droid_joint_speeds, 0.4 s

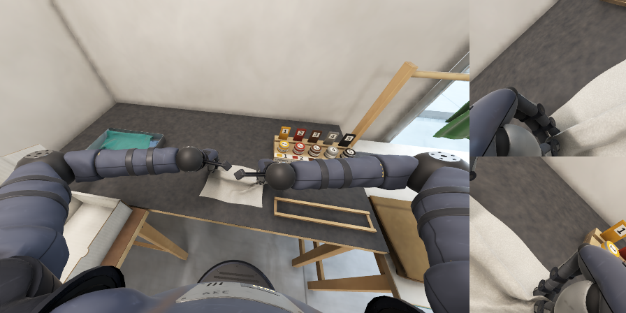R joints 77 34 -102 124 -149 82 -85, 460 -66 911, 2 0 -100, 100 6 2, 0, tips 15 36 125, 24 50 126, 8 51 126, -10 43 56, -22 42 51. L joints 69 46 -91 120 31 -71 77, 497 127 905, 2 0 -100, -99 13 -2, 0, tips 16 -41 123, 23 -55 125, 6 -53 124, -10 -43 56, -22 -42 51. Torso joints 729. Base. Head 5 50. Camera 127 7 1437, 64 6 -77, 9 -100 0

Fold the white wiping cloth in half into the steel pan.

[0.00, 0.00, 0.00, 0.00, 0.00, 0.00, 0.00, 1.00, 0.000, 0.000, 0.000, 0.000, 0.000, 0.000, 0.000, 0.000, 0.000, 0.000, 0.000, 0.000, 0.000, 0.000, 0.000, -0.01, -0.01, 0.00, -0.04, -0.01, 0.02, -0.01, 1.00, -0.006, 0.043, 0.015, 0.004, -0.027, 0.006, 0.002, -0.027, 0.009, 0.001, 0.005, 0.016, 0.001, 0.005, 0.016, 0.000, 0.000, 0.000, 0.000, 0.00, 0.00]
